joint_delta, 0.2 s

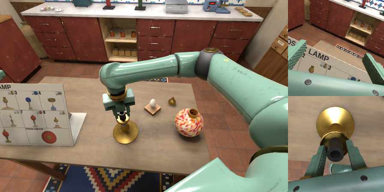R joints 83 27 -91 99 110 -103 -64, 453 -91 160, 0 0 -100, -19 -98 0, 39. L joints 68 61 -64 107 30 -44 -106, 645 295 358, 96 -16 -25, -16 -99 1, 110. Torso joints 362. Base. Camera 129 -35 618, 61 -30 -73, -44 -90 0

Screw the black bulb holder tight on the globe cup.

R475499531499496469233500 B500500500
